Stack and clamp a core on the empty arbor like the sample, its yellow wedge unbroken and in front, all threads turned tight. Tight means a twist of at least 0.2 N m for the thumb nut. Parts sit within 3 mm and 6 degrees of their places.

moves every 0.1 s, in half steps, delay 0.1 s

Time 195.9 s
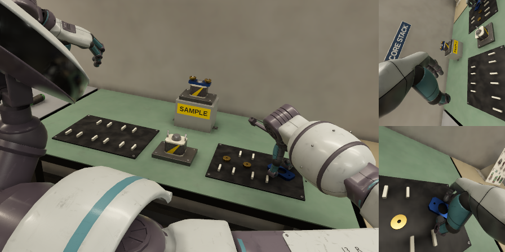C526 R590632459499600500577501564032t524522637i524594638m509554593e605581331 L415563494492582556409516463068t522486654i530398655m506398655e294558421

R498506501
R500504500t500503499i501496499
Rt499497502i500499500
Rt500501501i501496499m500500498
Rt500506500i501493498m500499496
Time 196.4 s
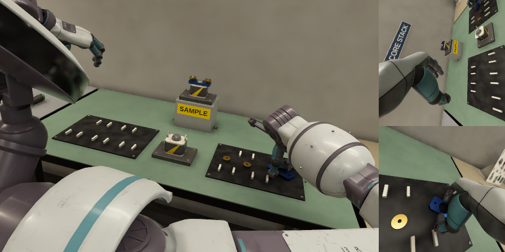C526 R590633459499600500577501564026t524525634i525589635m509554593e605581331 L415563494492582556409516463068t522486654i530398655m506398655e294558421

Rt501511498i502490497
R500502500i501491497m500500496
Rt501512496i501489497m500500496
Rm500500496
Rm500500496
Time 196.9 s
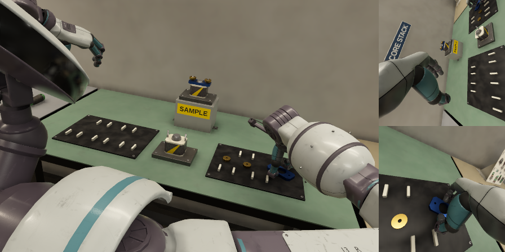C526 R589633459498600500577501564024t524527634i525587634m509554588e605581331 L415563494492582556409516463068t522486654i530398655m506398655e294558421

Rm500500496
hold
Rm500500496
R500496500
R500490500
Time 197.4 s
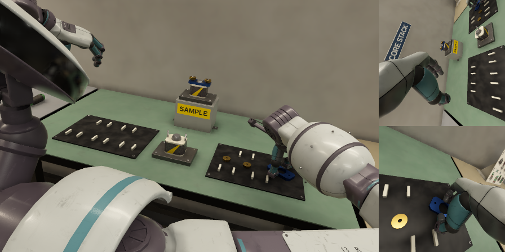C526 R589633459499600500577501564024t524527634i525587634m509554582e605581331 L415563494492582556409516463068t522486654i530398655m506398655e294558421

R500482500m500502498
R500474500
R500470500
R500472500
R500484500
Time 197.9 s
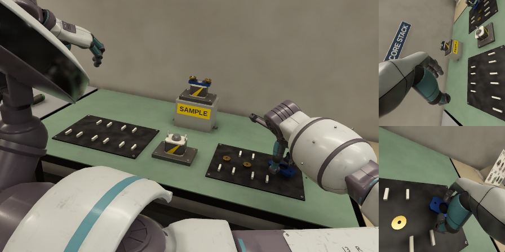C526 R590628459499600500577501564025t524527634i525588635m509556579e605580331 L415563494492582556409516463068t522486654i530398655m506398655e294558421

hold
hold
R498486501e499488506
R491474502
R474462505500496500500
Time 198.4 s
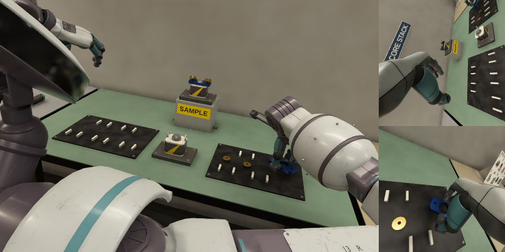C526 R589625459498600500577501564025t524527634i525588635m509556579e605579331 L415563494492582556409516463068t522486654i530398655m506398655e294558421

R453460509500490500500
R429462513500486500500
R410466518500482500500e493490539
R397470521500480500500e490486546
R392472522500480500500e489486550
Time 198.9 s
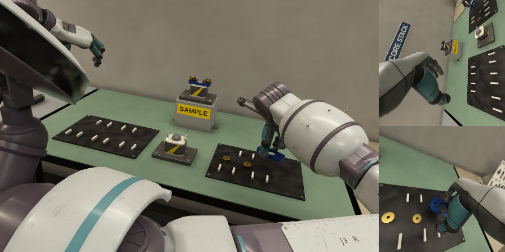C526 R575616461499600500570501571025t524527634i525588635m509556579e604576337 L415563494491582556409516463068t522486654i530398655m506398655e294558421

R391474520500478500500e485488555
R391472520500478500500e482488561
R391474520500478500500e480488562
R391474523500480500500e477488567
R389476521500480500500e477490564
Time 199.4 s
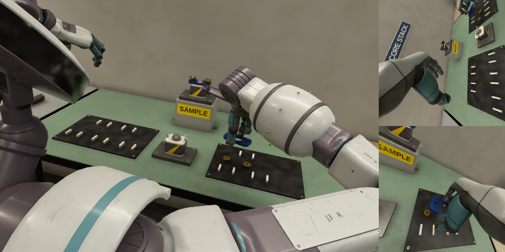C526 R547609467500600500555500583025t524527634i525588635m509556579e600573352 L415563494491582556409516463068t522486654i530398655m506398655e294557421

R389476521501478502500e471488566
R391484520500478500500e468490569
R391490520500478500500e467492567
R391498520500480500500e464494567
R398500519501480502500e461498564
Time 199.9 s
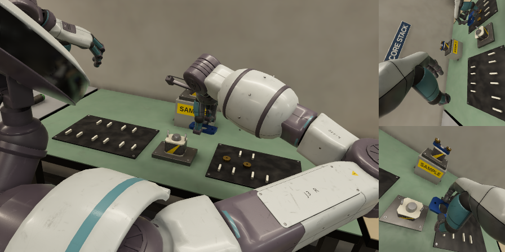C526 R518604472500600500538500592025t524527634i525588635m509556579e592570370 L415563494491582556409516463068t522486654i530398655m506398655e294558421

R417510515500484500500e470502549
R440516512501488502500
R465516507501494502500
R484518502
R496510501
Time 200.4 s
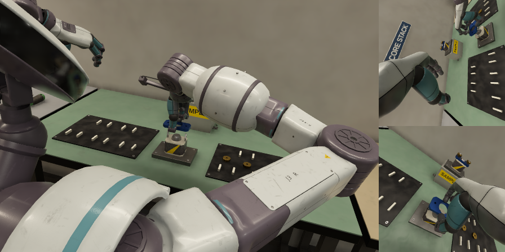C526 R498607475500600501526499596025t524527634i525588635m509556579e584571382 L415563494492582556409516463068t522486654i530398655m506398655e294557421

hold
hold
hold
R500498500500498500500t501510497i502488496
hold
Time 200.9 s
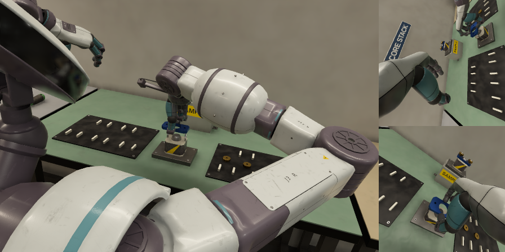C526 R498608476500600501526499597025t524527634i525588635m509556579e584572383 L415563494492582556409516463068t522486654i530398655m506398655e294557421

R500500500
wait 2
R502502499
R504506499
R507508499
R507508499500500503500
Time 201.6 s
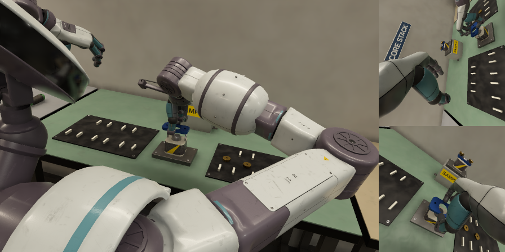C526 R498609476500600501525499597025t524527634i525587635m509556579e584572382 L415563494492582556409516463068t522486654i530398655m506398655e294557421

hold
hold
hold
R499504498
R499508498
R500510500
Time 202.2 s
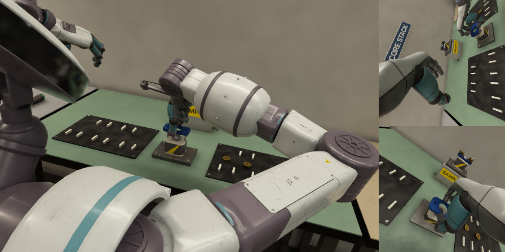C526 R499610475499600501525500597025t524527634i525587635m509556579e585573381 L415563494492582556409516463068t522486654i530398655m506398655e294557421

R500508500
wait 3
R500502500
R500498500
R500496500499502498500
R501494502
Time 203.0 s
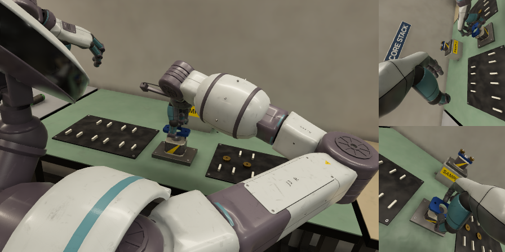C526 R499611475499600501525500597025t524527634i525587635m509556579e585574381 L415563494492582556409516463068t522486654i530398655m506398655e294557421

R501496502500502497500
hold
R501502502
R501504502
hold
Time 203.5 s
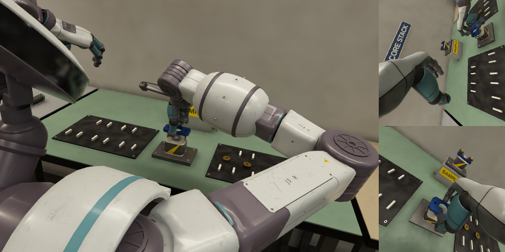C526 R499610476500600501527499596025t524527634i525587635m509556579e584573382 L415563494492582556409516463068t522486654i530398655m506398655e294557421

R497502500
hold
R499500498
R500502497
R502502499
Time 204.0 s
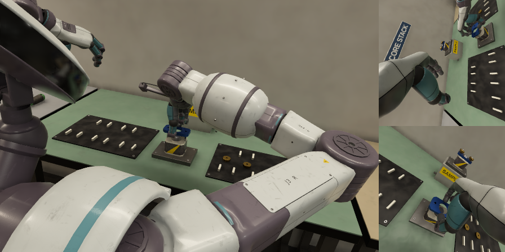C526 R499611476500600501527499596025t524527634i525587635m509556579e584574382 L415563494492582556409516463068t522486654i530398655m506398655e294557421

hold
R503500500
R501500502
R500500503
R498502501
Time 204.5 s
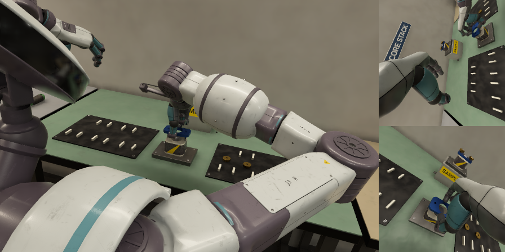C526 R499611476500600501527499596025t524527634i525587635m509556579e585574382 L415563494492582556409516463068t522486654i530398655m506398655e294557421

R499504498e500496500
R500504500e502494499
hold
R500500500
hold
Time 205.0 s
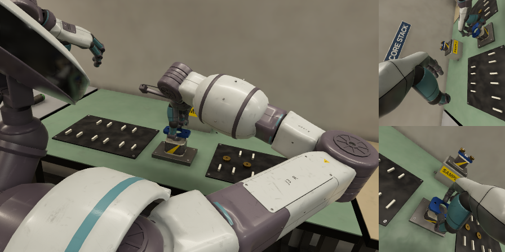C526 R499612476500600501527499596025t524527634i525587635m509556579e585573382 L415563494492582556409516463068t522486654i530398655m506398655e294558421

hold
R500508500
R500516500
R500522500
R500520500
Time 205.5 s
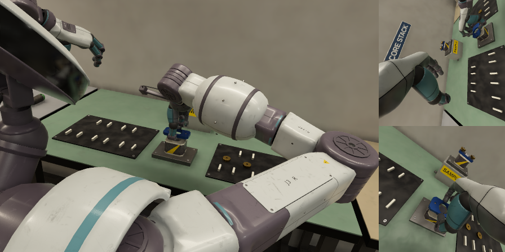C526 R499614476500600501527499596025t524527634i525587635m509556579e585574382 L415563494492582556409516463068t522486654i530398655m506398655e294558421

R500516500
R500510500t499510497
hold
hold
R500500500
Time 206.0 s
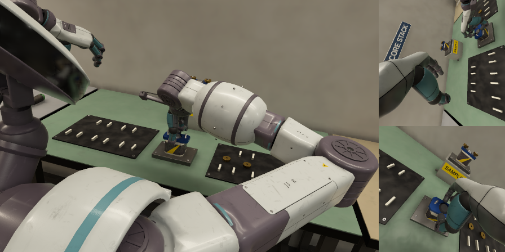C526 R499618476500600501527499596025t524527634i525587635m509556579e585577381 L415563494492582556409516463068t522486654i530398655m506398655e294558421

hold
Rt500507498i501490497
Rt500502499i500497499
Rt500499500i500501500
hold
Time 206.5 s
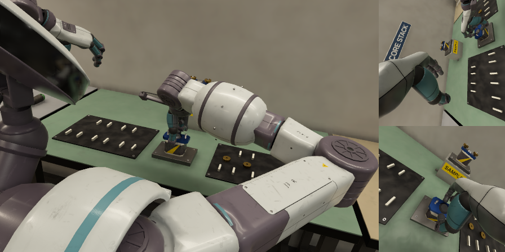C526 R499618476500600501527499596025t523527634i525588635m509556579e585577381 L415563494492582556409516463068t522486654i530398655m506398655e294558421

Rt500499500
Rt500499500i500501500
Rt500497501i500502500
Rt497495504i498506504m500499504
Rt499495504m500498508
Rt499496504i499503503m500498509
Rm500499509
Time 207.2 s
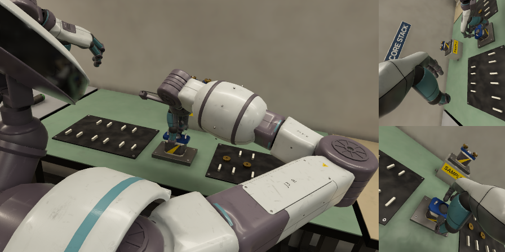C526 R499617476500600501527499596032t522523637i524595639m509554584e585576382 L415562494492582556409516463068t522486654i530398655m506398655e294558421

R499502498t500496502m500500506
R499496498t500496502m500501504
R500478500t500498500
R500456500t501501499
R500442500t501502498m500500501e497466502
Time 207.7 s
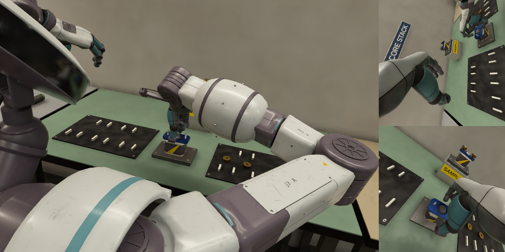C526 R499614476500600501527499596035t522519639i524595639m509554592e585576382 L415563494492582556409516463068t522486654i530398655m506398655e294558421

R500438500e495464504
R500446500e497472502
R500462500e497480502
R500480500
hold
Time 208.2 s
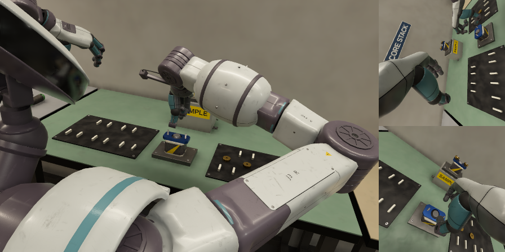C526 R499601476500600501527499596033t523521637i524595639m509554593e584568382 L415563494492582556409516463068t522486654i530398655m506398655e294558421

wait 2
Rt500499501i500501502m500500501
Rt501494508i501509510m499501514
Rt502482515i504522515m498518542
Rt498473514i504529512m499545556
Rt497474507i507523504m501571544
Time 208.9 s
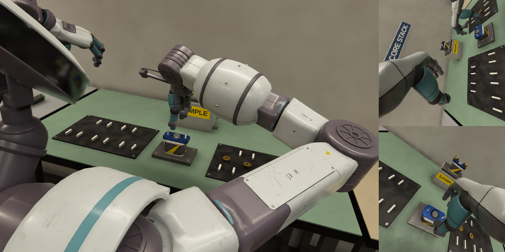C526 R499601476500600501527499596057t525509649i525612653m507561623e584568382 L415563494492582556409516463068t522486654i530398655m506398655e294558421

Rt500484501i507511500m502550521
Rt499493499i506503499m502530502
Rt499497499m501513499
Ri501501500
hold
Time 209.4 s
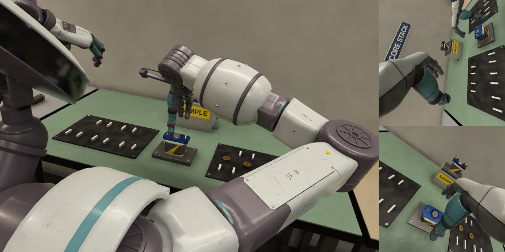C526 R499601476500600501527499596119t522487652i534630653m509627655e584568382 L415563494492582556409516463068t522486654i530398655m506398655e294558421

hold
R513500500500496500500t500505501i500497501m500499500
R527500499500488500500t500508501i500494501m500496500
R545498495500480500500t500511501i500491501m500493500
R559498491501474502500t500511500i500490500m500490500
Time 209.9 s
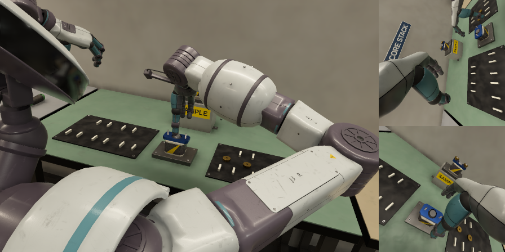C526 R502601475501600501521499598113t522493653i534625655m509627655e585569380 L415563494492582556409516463068t522486654i530398655m506398655e294558421

R571500493501468502500t500511500i500490500m500489500e543516428
R577502490500464503500t500511500i500490500m500489500e540514425
R578504492500462503500t500511500i500490500m500489500e537516425
R576510493501464502500t500511500i500489500m500489500e531520432
R573522493500464500500t500511500i500490500m500489500e524522443
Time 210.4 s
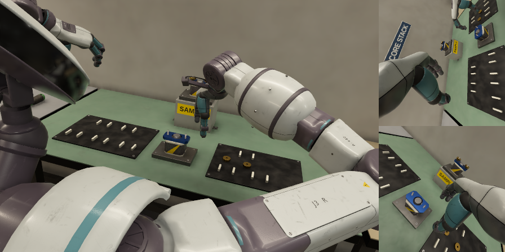C526 R521601473500600501490499600079t522510653i534608655m509610655e596572363 L415562494492582556409516463068t522486654i530398655m506398655e294558421

R569532491500464500500t500511500i500490500m500489500e520526448
R565538492501464502500t500509500i500489500m500489500e517526454
R561544493501464502500t500508500i500489500m500489500e513526459
R552544495500470500500t500508500i500489500m500489500
R542542495498476501500t500507500i500494500m500495500
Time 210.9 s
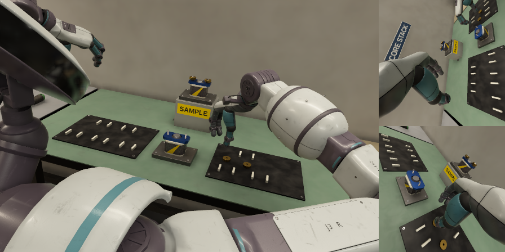C526 R538610471499600502459498591048t522524653i534591655m509593655e601579349 L415562494492582556409516463068t522486654i530398655m506398655e294558421

R526534497498484501500t500502500i500495500m500495500
R516522500500492500500t500502500m500496500
R506510501i500497499m500498499
Rt500507499i500496499m500496499
R500500500500500500500t500501500i500501500m500499500
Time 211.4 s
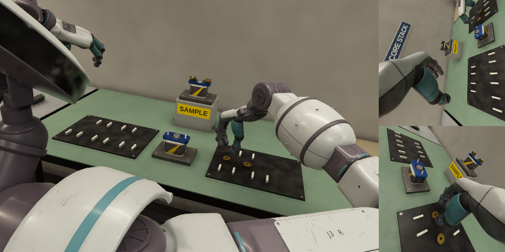C526 R544616471499600502450498587035t522530653i534584654m509586654e601583346 L415563494492582556409516463068t522486654i530398655m506398655e294558421

R500500500
Ri500502500
Rt500499500
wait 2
R500508497
R500518497
R502530496
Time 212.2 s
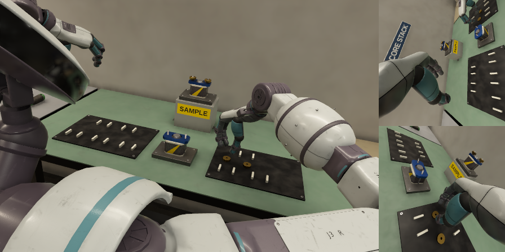C526 R544617471499600502450498587034t521531653i534585654m509585654e601583346 L415563494492582556409516463068t522486654i530398655m506398655e294558421

R502536496500498500500
R502540496
R500536497
R499526498e500502497
R497518500
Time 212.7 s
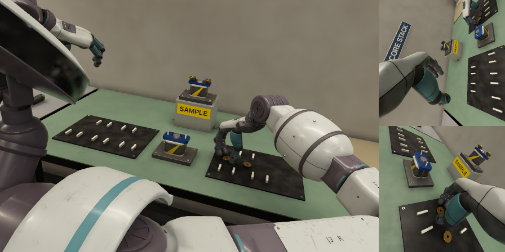C526 R544626470499600502449498586034t521531653i534585654m509585654e602586344 L415563494492582556409516463068t522486654i530398655m506398655e294558421

R498508501
R500506500
R500506500
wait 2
R500504500t500503500i500498500m500497500
R500502497t500506500i500494500m500493500
Rt500510500i500491500m500490500
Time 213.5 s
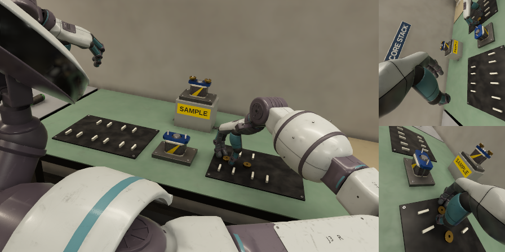C526 R544627470499600501449498586032t521531653i534584654m509583654e602586344 L415563494492582556409516463068t522486654i530398655m506398655e294558421

R500502500t500510500i500494500m500495500
Rt500504500i500496500m500495500
Rt500504499i500499500m500497499
Rt501514495i499494498m499492496
Rt502524491i498490496m499488494
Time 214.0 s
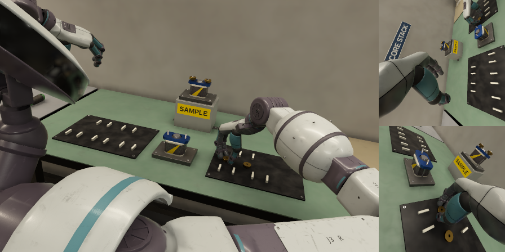C526 R544627470499600502449498586019t521537653i534577654m509577655e602586344 L415563494492582556409516463068t522486654i530398655m506398655e294558421

Rt502523492
Ri498490497
Rt502523492i498489497m499487495
Rt502524492
Rt502523492
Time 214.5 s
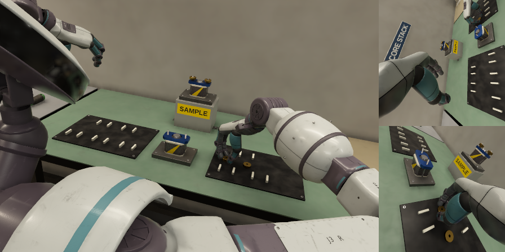C526 R544627470499600502449498586016t522540652i533576654m508576654e602586344 L415563494492582556409516463068t522486654i530398655m506398655e294558421

hold
R500498500t501521493i499490496m500490495
R498488501
R498476501500498500500t501520494m500490496
R493464501500492500500
R487456500500486500500
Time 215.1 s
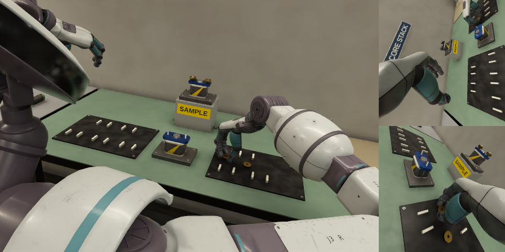C526 R544625470499600502449498586015t522540652i534575654m508575654e602586344 L415563494492582556409516463068t522486654i530398655m506398655e294558421

R480454503500476500500
R475454504499470498500t500514496i498494499m501493497
R470458504497466500500e488486540
R467462503498464501500t500516495i498493498m500492497e487486541
R468462505498462501500t500518494i498491497m499490496
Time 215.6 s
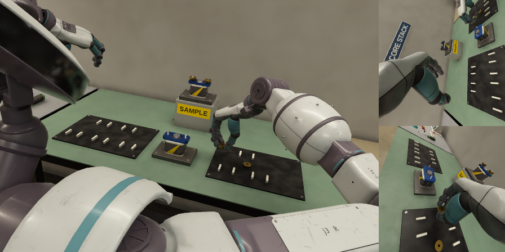C526 R538614470499600501431499572017t522539653i534576654m509576654e600583351 L415563494491582556409516463068t522486654i530398655m506398655e294558421

R468462505500462500500
R465462505500462500500
R465462505498462501500
R465464505498462501500
R464470506497462500500e474488554
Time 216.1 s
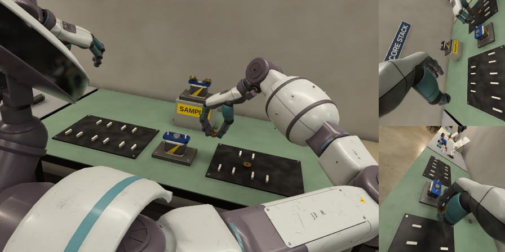C526 R529604471498600501411498545016t521540653i533576654m508576654e595581363 L415563494491582556409516463068t522486654i530398655m506398655e294557421

R459480507499462498500e473490552
R454488506500464500500e469496555
R451494506498464501500e468498553
R452498504497464500500
R452502504499464498500
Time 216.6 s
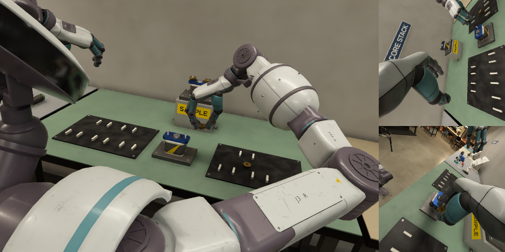C526 R518599472498600501401498512016t521540652i533576654m508576654e588580377 L415563494491582556409516463068t522486654i530398655m506398655e294558421

R454504506500466500500
R462510504498472501500
R472514504500478500500
R484518502500488500500
R493516501500494500500
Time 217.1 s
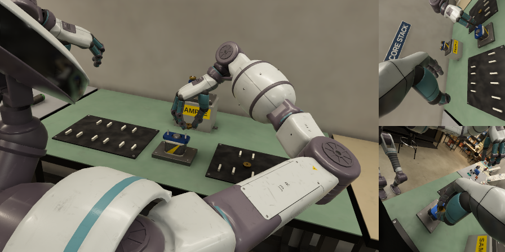C526 R508601474498600500401498484016t521540652i533576654m508576654e580581388 L415563494492582556409516463068t522486654i530398655m506398655e294558421

hold
R500502500
hold
hold
hold
R500500500500532500500e523490471
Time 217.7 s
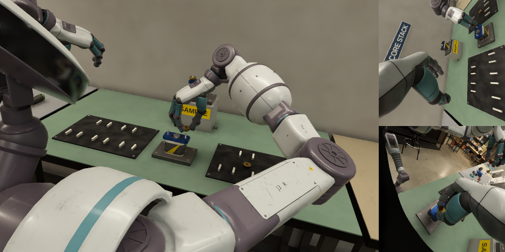C526 R507603474498600500402498481016t521540652i533576654m508576654e579583389 L415563494492582556409516463068t522486654i530398655m506398655e294558421

R500500500499562498500
R503498498499576498500
R500498497501572502500
R499498498502546503500
R499500498501518502500
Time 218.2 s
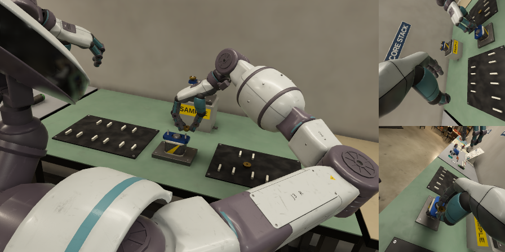C526 R507603474499600499406499533016t521540652i533576654m508576654e587581378 L415562494492582556409516463068t522486654i530398655m506398655e294558421

hold
hold
R500500500
Re500496500
hold
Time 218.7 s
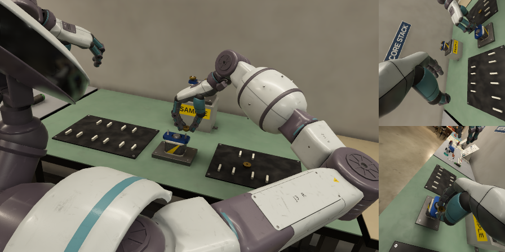C526 R507603474498600500407499536016t521540652i533576654m508576654e588581376 L415563494492582556409516463068t522486654i530398655m506398655e294558421

hold
R500506500501494502500t500517495
R500512500501486502500
R502518499501486502500
R500518500502490499500
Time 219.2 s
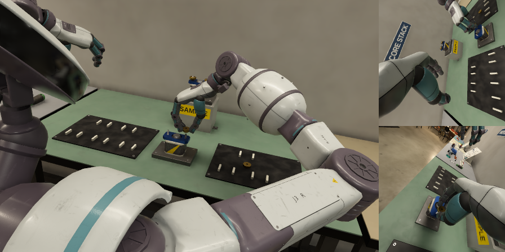C526 R507604474498600500405498531016t520539653i533576654m508576654e588581377 L415563494492582556409516463068t522486654i530398655m506398655e294558421

R499514498
R499514498
hold
hold
hold
